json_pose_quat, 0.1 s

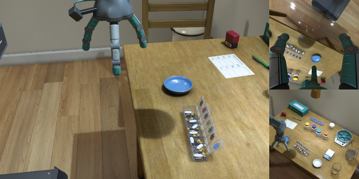R 506 -59 213, -1 0 -100, 3 100 0, 142, tips 0 -82 147, 71 41 147, -71 41 147. Camera 487 -706 557, 8 81 -58, 99 -11 -2
{"arm": {"position": [0.506, -0.059, 0.213], "rotation": [0.005, -0.014, -1.000, 0.002], "gripper": 0.142, "thumb": [0.000, -0.082, 0.147], "index": [0.071, 0.041, 0.147], "middle": [-0.071, 0.041, 0.147]}}

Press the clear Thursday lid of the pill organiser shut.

{"arm": {"position": [0.547, -0.079, 0.187], "rotation": [0.031, -0.084, -0.996, 0.010]}}
